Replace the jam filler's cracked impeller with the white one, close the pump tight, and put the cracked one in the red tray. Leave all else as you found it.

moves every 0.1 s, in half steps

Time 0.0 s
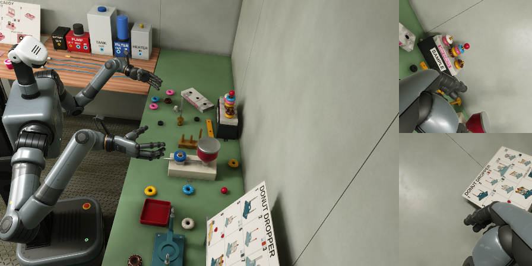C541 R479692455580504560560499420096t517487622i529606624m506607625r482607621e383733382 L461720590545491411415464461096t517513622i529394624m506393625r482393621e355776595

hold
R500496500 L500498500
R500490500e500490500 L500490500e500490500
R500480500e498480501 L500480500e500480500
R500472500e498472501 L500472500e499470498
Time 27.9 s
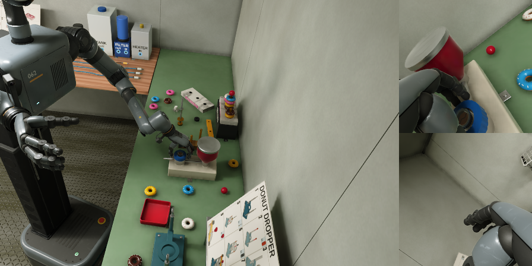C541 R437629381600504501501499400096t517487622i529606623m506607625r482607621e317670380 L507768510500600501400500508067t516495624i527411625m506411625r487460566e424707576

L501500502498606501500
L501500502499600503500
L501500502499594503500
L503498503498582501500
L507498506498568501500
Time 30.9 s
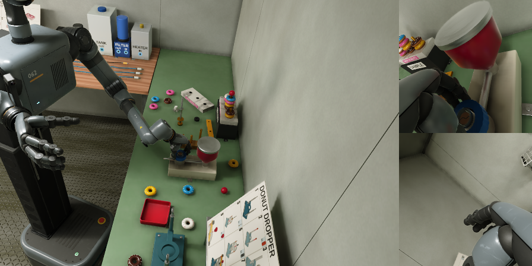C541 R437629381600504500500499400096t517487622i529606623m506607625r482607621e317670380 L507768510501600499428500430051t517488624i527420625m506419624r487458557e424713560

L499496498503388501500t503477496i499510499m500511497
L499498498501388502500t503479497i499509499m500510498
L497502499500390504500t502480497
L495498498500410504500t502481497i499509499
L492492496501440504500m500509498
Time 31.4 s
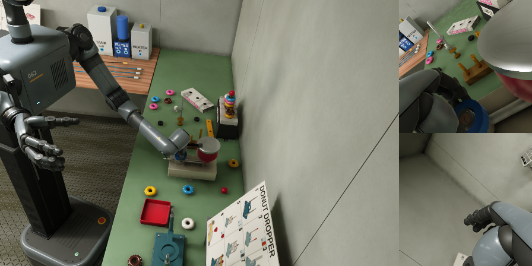C541 R437629381600504500500499400096t517487622i529606623m506607625r482607621e317670380 L508767510501600500513499401052t518488624i527420625m506419624r486457556e433708530

L493492498501468504500t502482498
Lm500510498
Lt501481497
hold
hold
hold
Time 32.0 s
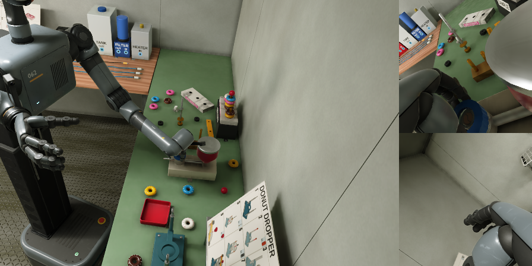C541 R437629381600504500500499400096t517487622i529606623m506607625r482607621e317670380 L507766510500600500521500402051t519488624i527420625m506419624r486457556e435706527

L500500500500498500500
L501502502
hold
L499502503t500481497
hold
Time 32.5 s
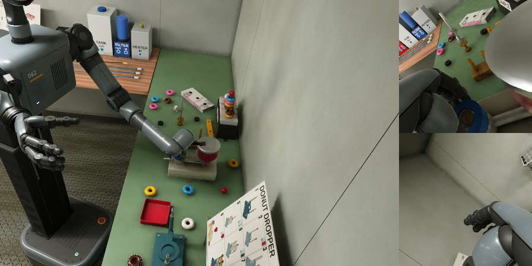C541 R437629381600504500500499400096t517487622i529606623m506607625r482607621e317670380 L507767510500600500522500403051t518488624i527420625m506419624r486457556e435706527

hold
hold
L502494499e505500507
L504488499
L504470499e496500495
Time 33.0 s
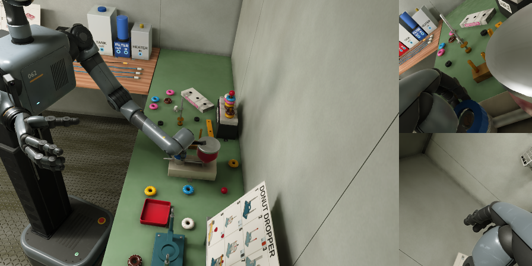C541 R437629381600504500501499400096t517487622i529606623m506607625r482607621e317670380 L507765510500600500522500403051t518488623i527420625m506419624r486457556e435706527

L498456501497504499500e471510468
L479454518499516496500e437534479
L458460541500528494500e414554517
L442472558501534491500
L436488562502536493500
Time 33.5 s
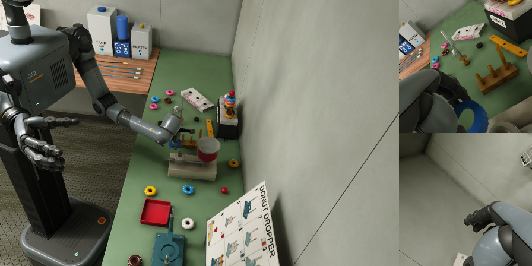C541 R437629381600504500501499400096t517487622i529606623m506607625r482607621e317670380 L498754519505600498501498400051t518488623i527420625m506419624r486457556e419716529

L434504565503538497500
L439518561504538499500
L448540549504538499500
L455560540504538500500e429506580
L467574531504536500500e456494589
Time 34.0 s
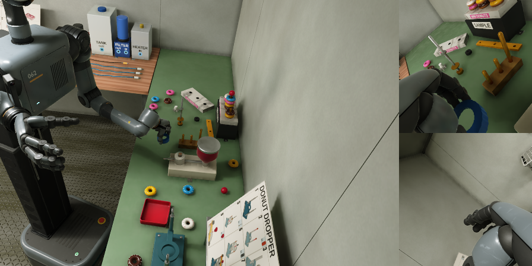C541 R437629381600504501501499400096t517487622i529606623m506607625r482607621e317670380 L484764533506600499465502406051t518488623i527420625m506419624r486457556e395723550

L479582523503536501500
L488588515501536504500
L494586507502536506500
L497572503502530506500t500482498i500508499
L500558500500524506500
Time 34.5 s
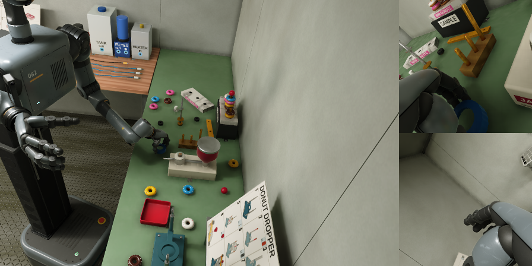C541 R437629381600504500501499400096t517487622i529606623m506607625r482607621e317670380 L481786536501600500438501422051t517488624i527420624m506419624r486457556e391721564

L500540500500514504500
L500526500
L502512499
hold
L500502500
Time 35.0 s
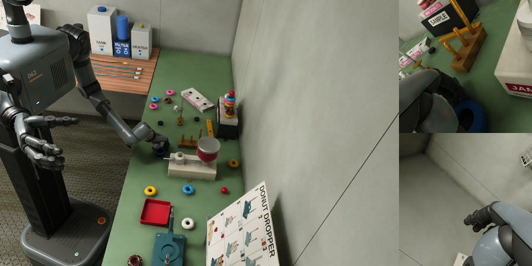C541 R437629381600504500500499400096t517487622i529606623m506607625r482607621e317670380 L481791536500600500434500425052t517488624i527420624m506419624r486457556e392720564

Lt502481498
Lt501485499i500506500m500508499
Lt500495500i500502500m500503500
Lt500501500i500499500m500499500
Lt500501500i500499500m500499500
Lt500501500i500498500m500498500
Lt500502500i500497500m500498500
Lt500505500i501494500m500494500r500501502
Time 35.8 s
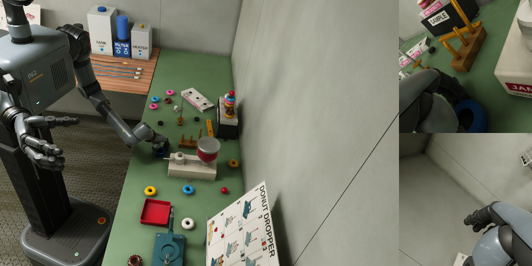C541 R437629381600504500500499400096t517487622i529606623m506607625r482607621e317670380 L481791536500600500434500425058t517491624i527417625m506416624r486457556e392720564

Lr500501505
Lt500503500i500496500r500503506
Lr500502506
L500496500t500497500i500503500m500503500r500501506
L500480500t500495500i499505500m500505500
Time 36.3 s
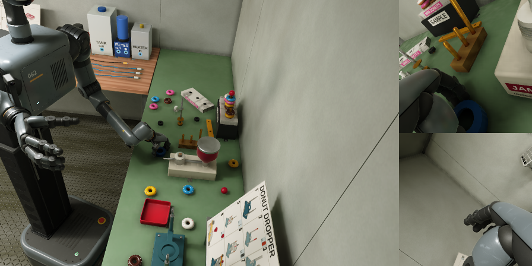C541 R437629381600504500500499400096t517487622i529606623m506607625r482607621e317670380 L481790536500600500434500424063t517494624i527414625m506413624r487460565e392720564

L499462503500502500500i500505500m500505500
L501450502499512498500t500496500i500505500m500505500
L500446500500522496500t500496500m500504500
L500446500500530496500i500502500m500502500
L501446497500534496500t501486499i499507500m500507499r500500498
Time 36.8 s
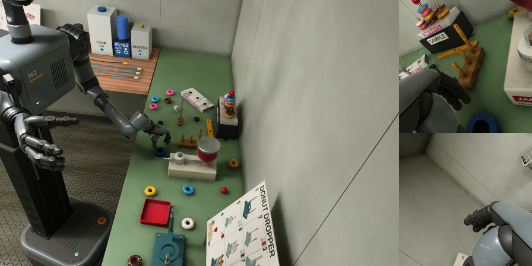C541 R437629381600504500501499400096t517487622i529606623m506607625r482607621e317670380 L482776536503600500422502438051t517487624i527420625m506419625r487460567e388718571

L504444494500534496500t500499500i500501500m500501500r500499500
L506444493501534497500i500499500r500500501e502480546
L510446492502534499500r500500501e510480545
L513448489502534499500e514480538
L518450485500534500500e521480533
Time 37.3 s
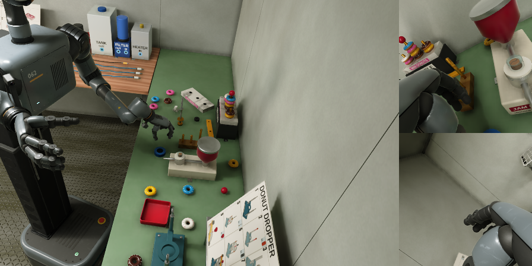C541 R437629381600504500501499400096t517487622i529606623m506607625r482607621e317670380 L484761533504600500406504466049t516487624i527421625m506421624r487460567e389713582

L520454480500536500500
L527460475502536499500
L534468470502534499500
L539478466500534500500
L542488463500534500500
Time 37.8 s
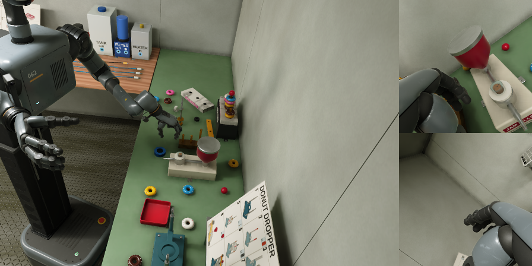C541 R437629381600504500500499400096t517487622i529606623m506607625r482607621e317670380 L493753525504600499400504499050t516487624i527420625m506420624r487460567e399709587

L542496463501534502500
L542500463501534502500
L542504463501534502500
L540506464501534504500
L535510468501532504500
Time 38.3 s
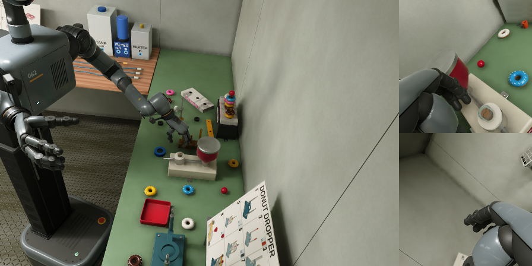C541 R437629381600504500500499400096t517487622i529606623m506607625r482607621e317670380 L504754515501600500405501531050t517487624i527420625m506420624r487460567e415705586

L529514474501526502500
L517510487501516502500
hold
hold
L498500501
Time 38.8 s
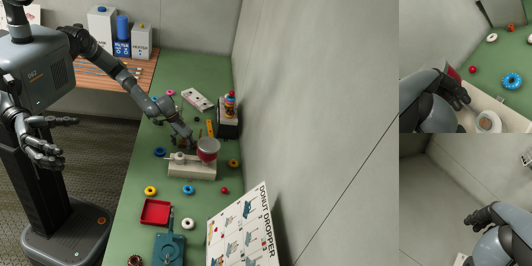C541 R437629381600504500500499400096t517487622i529606623m506607625r482607621e317670380 L507755513500600500409500541050t516487624i527420625m506420624r487460567e421704585

L499502498t500496500i500503500m500503500
L499516492t500494500i500505500m500505500
L500530487t500494500m500505500
L498534490t500498500i500501500m500501500
L498532494t501494499i500503499m500502499r500500499
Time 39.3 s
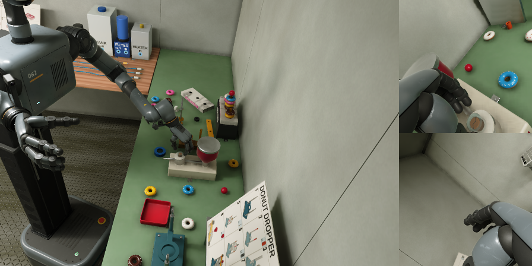C541 R437629381600504500500499400096t517487622i529606623m506607625r482607621e317670380 L507761511500600500409499541040t517481624i526425625m506425624r487460567e420706582

L499530498t500499500i500501500m500501500r500500501
L500528500t500495499i500503500m500503500r500500499
L500518500t500501500i500501500m500501500r500500501
hold
Lm500499500
Lt500499500i500502500m500502500
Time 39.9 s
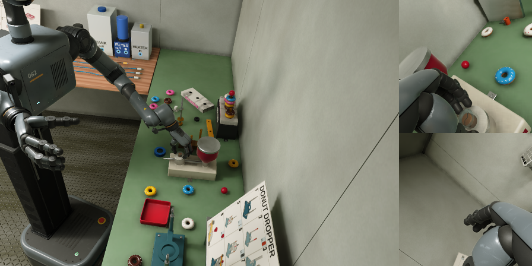C541 R437629381600504500500499400096t517487622i529606623m506607625r482607621e317670380 L507766510500600500409500541035t517479623i526427624m506427624r487460567e419707580

Lt500496500i500503500m500504500
Li500504500
Lt500496500i500503500m500504500
Lt500497500i500503500m500504500
Lt500497500i500503500m500504500
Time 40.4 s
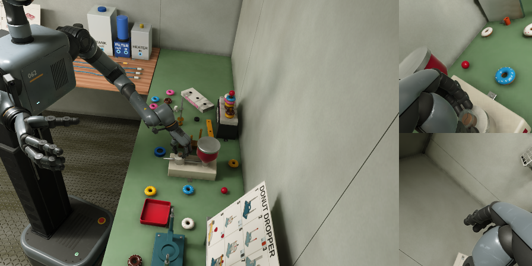C541 R437629381600504500500499400096t517487622i529606623m506607625r482607621e317670380 L507766510500600500409500541024t517474623i525432624m506433624r487460567e419707580

Lt500497500i500503500m500504500
Lt500497500i500503500m500504500
Lt500501500i500499500m500499500
Lt500495499i500501500m500501499r500500499
Lt501490497i500503499m500503498r500500497
Lt501487497i500506499m500506498
Lt501489497r500500497
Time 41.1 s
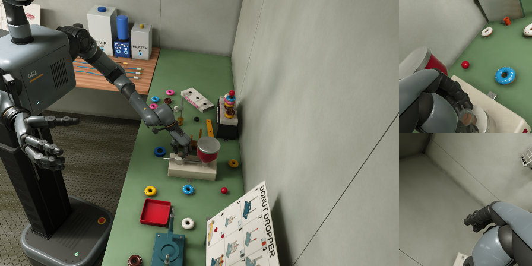C541 R437629381600504500500499400096t517487622i529606623m506607625r482607621e317670380 L507766510500600500409500541020t517471623i525434624m506435624r487460565e419707580

Li499506498r500500497
Lm500506498r500500497
Lr500500497
Lr500500497
L500496500
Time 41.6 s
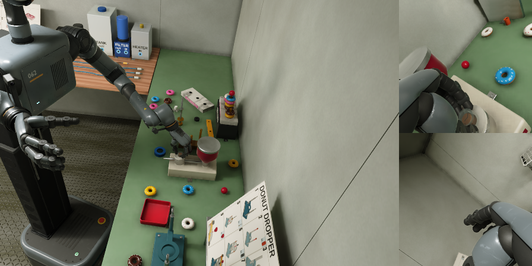C541 R437629381600504500500499400096t517487622i529606623m506607625r482607621e317670380 L507766510500600500409500541020t517471623i525434624m506436624r487460560e419707580

L500480500r500499497e506492511
L497464499499500498500e504488516
L483452494498500494500
L465452485497502491500r500499499
L438476472496504489500
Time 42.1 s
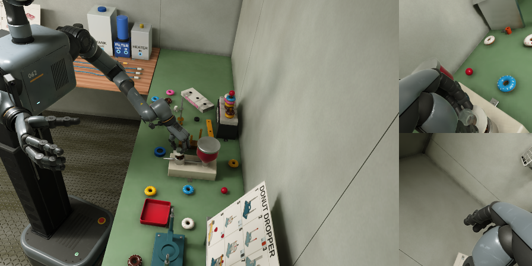C541 R437629381600504500501499400096t517487622i529606623m506607625r482607621e317670380 L503757509504600499409504541020t517471623i525434624m506436624r487458557e417706584

L418506462496504489500
L415536459495504493500
L421556459497504499500
L429570462499504503500
L436578466499504503500
